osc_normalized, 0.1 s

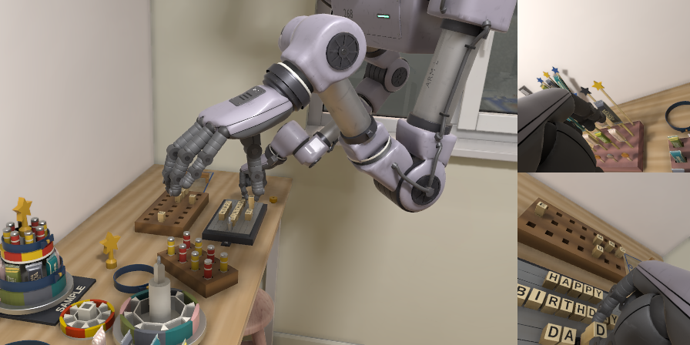R 139 -413 82, 0 -2 -100, 63 -77 1, 3, tips 14 34 124, 21 59 125, 5 45 63, -12 43 55, -28 40 51. L 439 260 394, 17 0 -99, -99 0 -17, 96, tips 15 12 123, 26 -105 124, 5 -106 125, -16 -106 122, -40 -102 103. Base. Camera 603 833 620, -34 -88 -33, -94 35 5

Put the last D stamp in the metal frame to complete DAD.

[0.001, 0.002, -0.014, 0.000, -0.016, 0.004, 1.00, 0.000, 0.000, 0.000, 0.000, 0.000, 0.000, 0.000, 0.000, 0.000, 0.000, 0.000, 0.000, 0.000, 0.000, 0.000, 0.000, 0.000, 0.000, 0.000, 0.000, 0.000, -1.00, 0.000, 0.000, 0.000, 0.000, 0.000, 0.000, 0.000, 0.000, 0.000, 0.000, 0.000, 0.000, 0.000, 0.000, 0.000, 0.000, 0.000, 0.000]
